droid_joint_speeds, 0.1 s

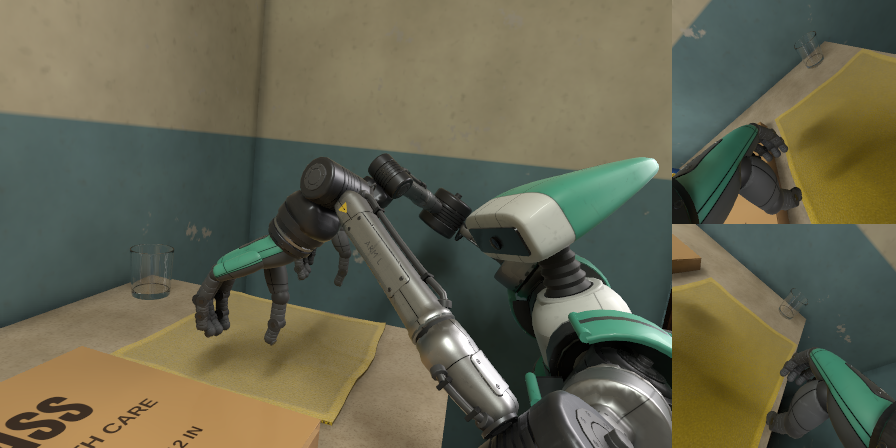R joints 145 16 -83 90 80 -95 73, 587 48 926, 0 0 -100, 100 0 0, 54, tips 15 12 124, 21 81 125, 4 81 125, -12 82 122, -28 84 109. L joints 140 71 -77 105 84 -89 33, 594 316 923, 1 1 -100, -100 1 0, 54, tips 15 -12 124, 21 -81 125, 4 -82 125, -12 -82 122, -28 -84 109. Torso joints 26. Camera 343 810 1165, 28 -94 -17, -95 -30 10

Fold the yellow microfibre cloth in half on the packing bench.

[-0.01, -0.01, -0.02, 0.03, -0.04, 0.03, 0.03, 0.44, 0.000, 0.000, 0.000, 0.000, 0.000, 0.000, 0.000, 0.000, 0.000, 0.000, 0.000, 0.000, 0.000, 0.000, 0.000, -0.02, 0.00, -0.01, 0.00, -0.01, 0.03, 0.00, 0.43, 0.000, 0.000, 0.000, 0.000, 0.000, 0.000, 0.000, 0.000, 0.000, 0.000, 0.000, 0.000, 0.000, 0.000, 0.000, 0.000]
